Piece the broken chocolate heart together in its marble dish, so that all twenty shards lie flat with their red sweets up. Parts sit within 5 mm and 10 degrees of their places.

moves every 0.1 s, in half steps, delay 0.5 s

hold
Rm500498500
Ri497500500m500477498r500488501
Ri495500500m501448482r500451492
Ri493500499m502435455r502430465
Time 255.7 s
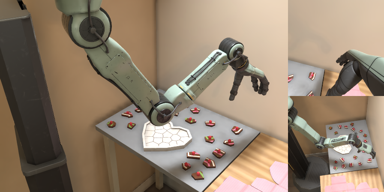C531 R603664522500600500591500542115t519487648i527625649m505626650r484626645e509649475

Rm502452449r503439437
Rm502479463r504471444
hold
Rm501498492r500500491
Ri499500500m500499494
R491510500500498500500t500503501i500497500
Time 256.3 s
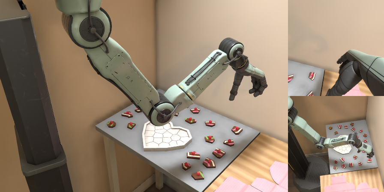C531 R603664522500600500591500542087t519487648i521623649m506564620r483564625e509649475

R477526498500494500500t500507501i500494500r500500499
R455536496500488500500t500510501i500491500
R435538495500482500500t500511501i500491500
R423538495500478500500t500510500i500490500
R418538493500476500500t500511500i500489500
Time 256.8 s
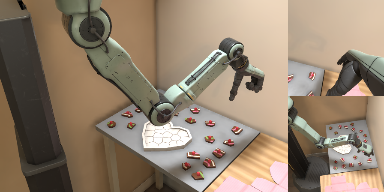C531 R602664522500600500591500542080t520487647i519620650m508552590r487549580e509649475

R415540492501476502500t500510500i500489500
R416542494501476502500t500510500i500489500
R416544494501476502500t500510500i500496500
R416544494501476502500t500509500i500496500
R416546494498476501500t500500499i500496500
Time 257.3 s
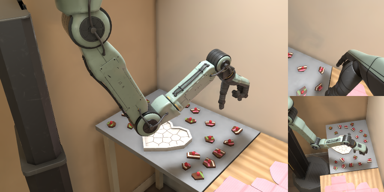C531 R584675521501600500582499558056t520504649i520604650m508552589r487549580e492658468

R416548494498476501500t500503499i500491499m500500497r500500497
R419548495501476502500t500501500i500499500m500501500r500499500
R419546495501476502500t500501500i500501500m500500501r500500501
R420544494501478502500t500502500i500504500
R425542494501480502500m500500501
